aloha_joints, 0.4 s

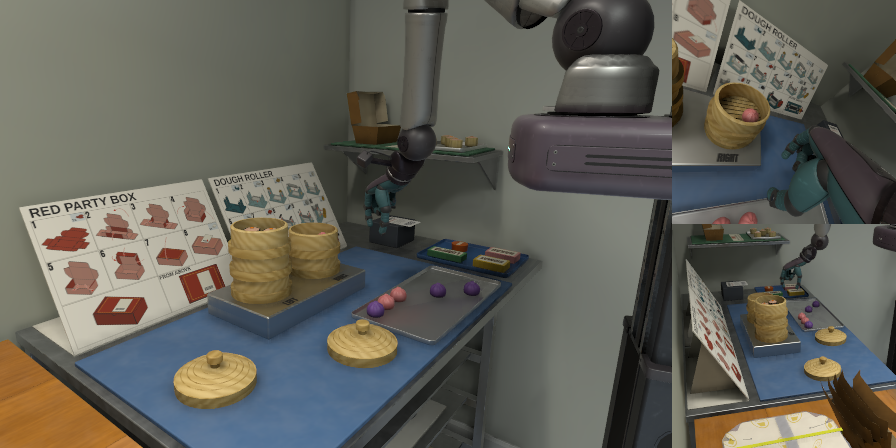R joints 30 59 -6 114 4 -31 10, 439 -276 187, 5 -1 -100, 70 -71 4, 29, tips 15 16 124, 15 77 125, 6 43 74, -9 40 66, -22 40 59. Torso joints 921. Base. Camera 145 738 471, 35 -90 -26, -93 -36 1
[0.531, 1.033, -0.110, 1.986, 0.064, -0.549, 0.183, 0.30, 0.015, 0.016, 0.124, 0.015, 0.077, 0.125, 0.006, 0.043, 0.074, -0.009, 0.040, 0.066, -0.022, 0.040, 0.059, 0.921, 0.000, 0.000, 0.000]

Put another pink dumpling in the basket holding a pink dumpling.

[1.004, 1.335, 0.021, 1.885, -0.675, -0.798, 0.340, 0.30, 0.015, 0.016, 0.125, 0.015, 0.077, 0.125, 0.006, 0.043, 0.074, -0.010, 0.040, 0.065, -0.022, 0.040, 0.059, 0.921, 0.000, 0.000, 0.000]
